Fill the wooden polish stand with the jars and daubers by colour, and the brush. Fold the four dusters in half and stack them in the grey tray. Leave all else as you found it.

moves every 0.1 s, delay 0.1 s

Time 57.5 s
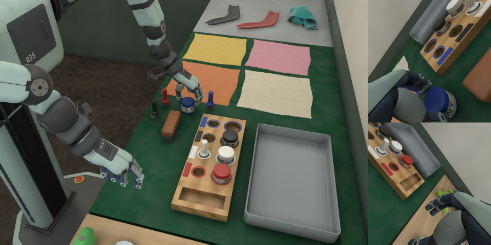C540 R464627363500600500597500475055t512505604i520573605m505574605r492534555e393538339 L503652463500600500404500529038t513489605i520437605m505438605r492466553e459538471

L499477501r500500498
L501471499t501483497r500500498
L507467494t502481497i499509498m500509498r500500498e486478511
L517472487500501500500r500499498e493485513
L529484480500502500500r500499498
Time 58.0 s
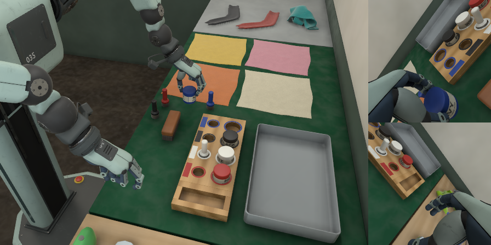C540 R464627363500600500597500475055t512505604i520573605m505574605r492534555e393538339 L506638460501600500404501529038t513489605i520438606m506439605r492466549e453527475

L536494474500503500500
L538498471
L538499472500502500500r500499499
L537499473500503500500
L535500475500503500500
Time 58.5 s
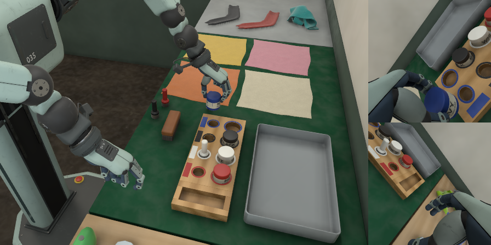C540 R465627363500600500597500475055t512505604i520573605m505574605r492534555e393538339 L526636445500600501406499534038t513489605i520438605m506439605r492464547e459536472

L531503477499503499500
L525509482
L516515489
L507516496500500500500
L502514499
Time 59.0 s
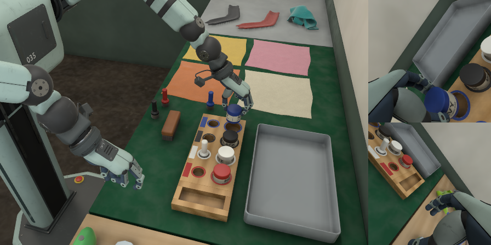C540 R465627363500600500597500475055t512505604i520573605m505574605r492534555e393538339 L538641436500600500407500537038t513489605i520438605m506439605r492464547e464547470

L499508501
hold
hold
hold
L499500499
L499501498
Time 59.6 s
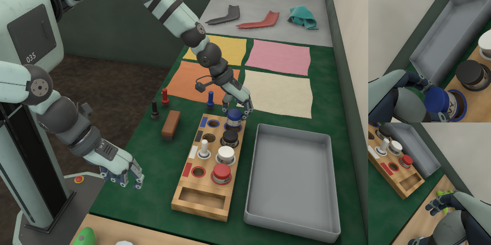C540 R464627363500600500597500475055t512505604i520573605m505574605r492534555e393538339 L538644436500600500407500537038t513489605i520438605m506439605r492464547e465550469

L499504498
L499506499
L499508500
L499508501
L499508502
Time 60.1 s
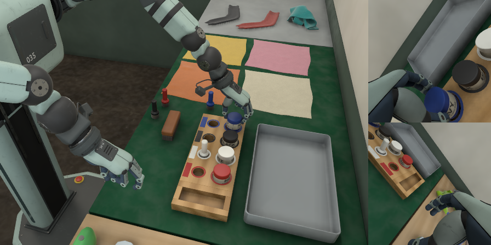C540 R464627363500600500597500475055t512505604i520573605m505574605r492534555e393538339 L538647435500600500407500537038t513489605i520438605m506439605r492464547e466553468

L499507502
L499505501
L499503501
L499501501
hold
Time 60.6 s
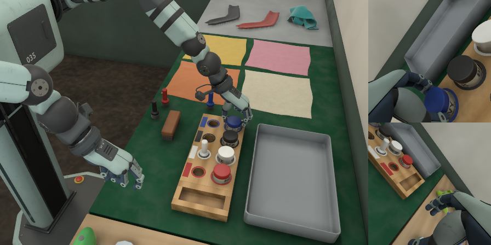C540 R464627363500600500597500475055t512505604i520573605m505574605r492534555e393537339 L538651435500600500407500537038t513489605i520438605m506439605r492464547e467555468

hold
L499501501t500490499i500505499m500504499
Lt500499500i500500501m500501500
Lt500501500i500499500m500499500
hold
Lt500501500i500499500m500499500
Li500499500m500499500
Lt500505500i500495500m500495500
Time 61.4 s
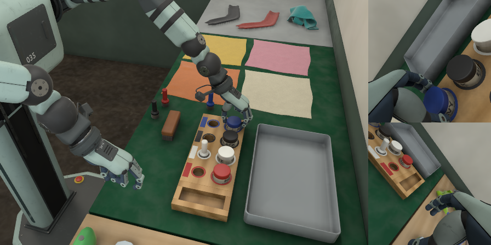C540 R464627363500600500597500475055t512505604i520573605m505574605r492534555e393538339 L538651435500600500407500537042t513491605i520436606m506437606r492464547e467556468

Lt500507500i500491500m500490500r500501504
Lt500509500i500489500m500487500r500502505
Lt500505500r500502506
Lt500501500r500501504
Lr500500503
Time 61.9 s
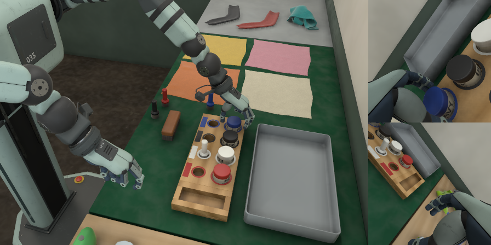C540 R464627363500600500597500475055t512505604i520573605m505574605r492534555e393538339 L538651435500600500407500537062t513499605i520425606m506425606r492466552e467556468

Lr500500502
hold
hold
L499494502
L499487502
L499480501
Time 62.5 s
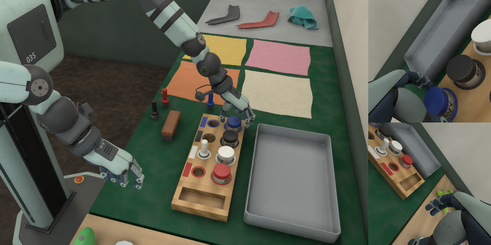C540 R464627363500600500597500475055t512505604i520573605m505574605r492534555e393538339 L538651435500600500407500537062t513498605i520424606m506423606r492466555e466555468

L498474502
L496470506
L493469513500499500500m500502500
L487478526500498500500t500496500i500503500m500505500
L481490538500497500500t500493500i500507500
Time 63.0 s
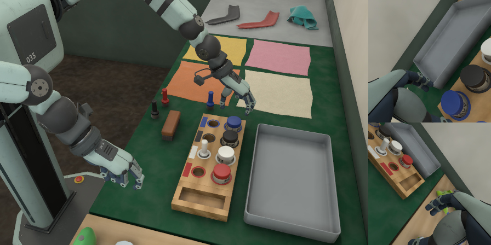C540 R464627363500600500597500475055t512505604i520573605m505574605r492534555e393538339 L536637437500600500407500536062t513498605i520424606m506423606r492466555e463544470

L478498544500497500500t500491500i500508500m500505500
L478499543500497500500t500497500i500503500m500505500
L479500540500497501500t500497500i500503500
L482501535
L486505528500498500500t500492499i500504499m500503499r500500499
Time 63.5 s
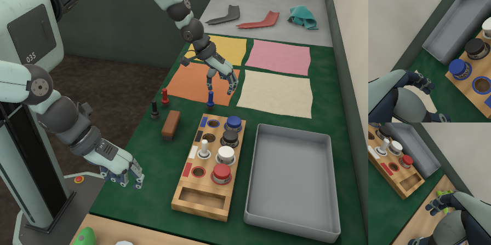C540 R464627363500600500597500475055t512505604i520573605m505574605r492534555e393538339 L526635458500600500405500531048t513491605i520431606m506431606r492466555e459532479

L489509520t500499500i500501500m500501500r500500501
L494511512500499500500
L497511505r500500501
L499506501t500501500
hold
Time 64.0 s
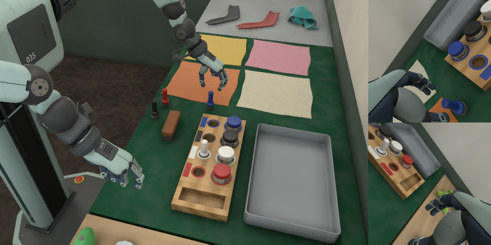C540 R464627363500600500597500475055t512505604i520573605m505574605r492534555e393538339 L522639467500600500404500529044t513489605i520433606m506432606r492466556e461532483

hold
hold
L499502501
L500504500
L500507500
